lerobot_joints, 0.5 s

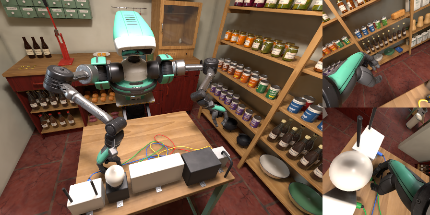R joints 122 32 -123 87 -83 82 -34, 579 -182 60, 13 33 -93, -7 -94 -34, 24, tips 15 27 124, 24 66 125, 6 67 125, -10 41 64, -22 40 58. L joints 129 73 -125 123 -132 103 -43, 483 409 108, 31 16 -94, -6 -98 -19, 23, tips 15 -27 125, 24 -66 126, 6 -66 125, -10 -40 66, -21 -39 59. Torso joints 209. Base. Camera 980 -131 658, -77 28 -58, 30 95 5
{"right_j1.pos": 122.4, "right_j2.pos": 31.6, "right_j3.pos": -123.4, "right_j4.pos": 86.5, "right_j5.pos": -83.2, "right_j6.pos": 81.7, "right_j7.pos": -33.9, "right_grip.pos": 25, "right_thumb_x.pos": 14.8, "right_thumb_y.pos": 27.1, "right_thumb_z.pos": 124.0, "right_index_x.pos": 24.0, "right_index_y.pos": 66.3, "right_index_z.pos": 125.3, "right_middle_x.pos": 6.1, "right_middle_y.pos": 66.5, "right_middle_z.pos": 125.0, "right_ring_x.pos": -9.9, "right_ring_y.pos": 40.8, "right_ring_z.pos": 64.2, "right_little_x.pos": -21.8, "right_little_y.pos": 39.9, "right_little_z.pos": 58.4, "left_j1.pos": 129.2, "left_j2.pos": 73.4, "left_j3.pos": -125.0, "left_j4.pos": 123.2, "left_j5.pos": -132.3, "left_j6.pos": 102.6, "left_j7.pos": -43.3, "left_grip.pos": 24, "left_thumb_x.pos": 15.2, "left_thumb_y.pos": -27.3, "left_thumb_z.pos": 124.5, "left_index_x.pos": 23.7, "left_index_y.pos": -65.6, "left_index_z.pos": 125.7, "left_middle_x.pos": 6.4, "left_middle_y.pos": -65.8, "left_middle_z.pos": 125.1, "left_ring_x.pos": -10.0, "left_ring_y.pos": -40.0, "left_ring_z.pos": 65.8, "left_little_x.pos": -21.5, "left_little_y.pos": -39.2, "left_little_z.pos": 59.5, "t1.pos": 208.8, "forward.pos": 0.0, "left.pos": 0.0, "turn_left.pos": 0.0}

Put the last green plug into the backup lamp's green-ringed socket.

{"right_j1.pos": 135.0, "right_j2.pos": 39.3, "right_j3.pos": -123.7, "right_j4.pos": 110.2, "right_j5.pos": -84.4, "right_j6.pos": 90.1, "right_j7.pos": -19.6, "right_grip.pos": 25, "right_thumb_x.pos": 14.9, "right_thumb_y.pos": 26.4, "right_thumb_z.pos": 123.9, "right_index_x.pos": 24.2, "right_index_y.pos": 65.6, "right_index_z.pos": 124.8, "right_middle_x.pos": 6.1, "right_middle_y.pos": 65.8, "right_middle_z.pos": 125.0, "right_ring_x.pos": -9.9, "right_ring_y.pos": 39.9, "right_ring_z.pos": 65.7, "right_little_x.pos": -20.8, "right_little_y.pos": 38.9, "right_little_z.pos": 59.4, "left_j1.pos": 129.5, "left_j2.pos": 73.6, "left_j3.pos": -124.8, "left_j4.pos": 123.4, "left_j5.pos": -132.2, "left_j6.pos": 102.8, "left_j7.pos": -43.6, "left_grip.pos": 24, "left_thumb_x.pos": 15.4, "left_thumb_y.pos": -27.0, "left_thumb_z.pos": 124.2, "left_index_x.pos": 23.6, "left_index_y.pos": -65.9, "left_index_z.pos": 126.0, "left_middle_x.pos": 6.0, "left_middle_y.pos": -65.8, "left_middle_z.pos": 125.2, "left_ring_x.pos": -10.0, "left_ring_y.pos": -40.1, "left_ring_z.pos": 65.8, "left_little_x.pos": -20.8, "left_little_y.pos": -39.3, "left_little_z.pos": 59.0, "t1.pos": 206.6, "forward.pos": 0.1, "left.pos": 0.1, "turn_left.pos": 0.0}
